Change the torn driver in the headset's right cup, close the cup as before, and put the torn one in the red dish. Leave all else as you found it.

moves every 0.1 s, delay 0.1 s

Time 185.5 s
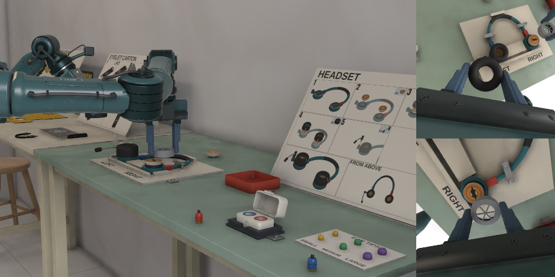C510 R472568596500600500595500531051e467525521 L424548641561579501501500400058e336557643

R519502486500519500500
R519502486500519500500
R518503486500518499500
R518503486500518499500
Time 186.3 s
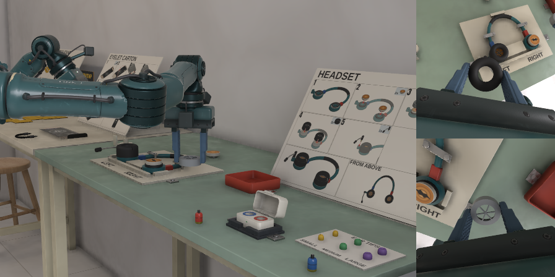C510 R488572584500600500597500476051e469527511 L424548641561579501501500400058e336557643

R508520494500508500500
R504521497
R501517499
R500510500
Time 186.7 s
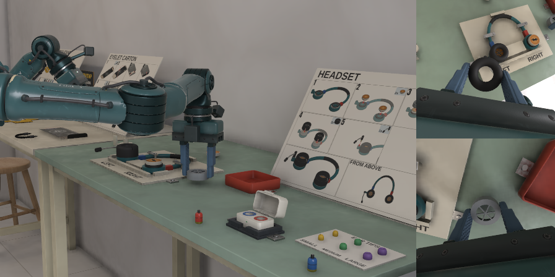C510 R492580581500600500594500466051e469530510 L424548641561579501501500400058e336557643

hold
hold
R499500500500500500513
hold
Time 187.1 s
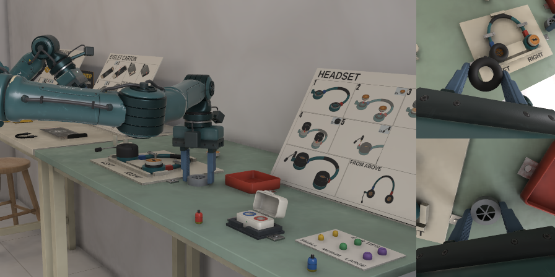C510 R492581581500600500594500466051e469530510 L424548641561579501501500400058e336557643

R500500500
hold
R500499500
R500492500
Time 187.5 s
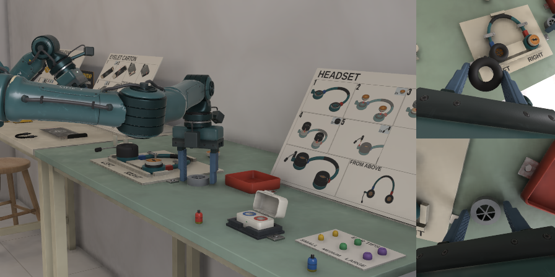C510 R492582581500600500594500466064e469530510 L424548641561579501501500400058e336557643

R499485501501501500500
R494480506506502497500
R489480511510502495500
R485485514513503493500e501497482
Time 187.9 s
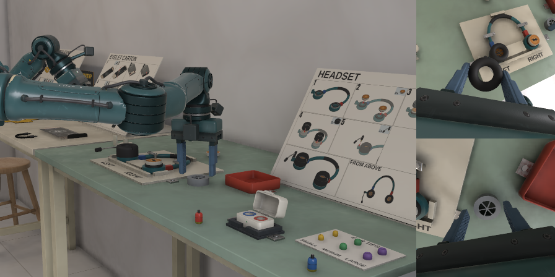C510 R490575583503600506593499465064e469528507 L424548641561579501501500400058e336557643

R483491516515503493500e501498482
R482494516516503493500e500501481
R482494516516503493500e499506483
R482493516516504492500e499505486
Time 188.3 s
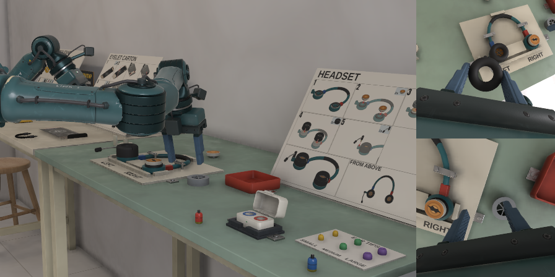C510 R482571590514595528592498460064e469529499 L424548641561579501501500400058e336557643

R482494516516504492500
R482493516516503493500
R482493516516503493500
R480495516515503493500
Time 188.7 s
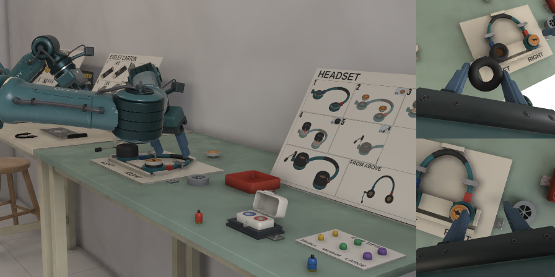C510 R474568597526583548589498454064e469531496 L424548641561579501501500400058e336558643

R478497516514502493500
R481502514510502496500
R486506510504501498500
R492505505501500499500
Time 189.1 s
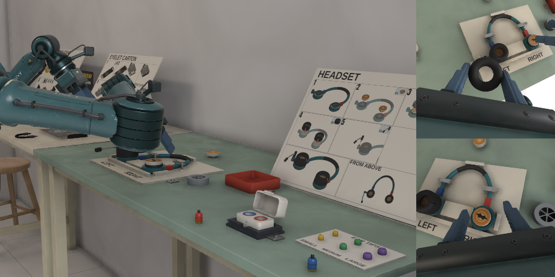C510 R465567603534571561587500451064e468535498 L424548641561579501501500400058e336558643

hold
R500500500
hold
R500500500500500500494
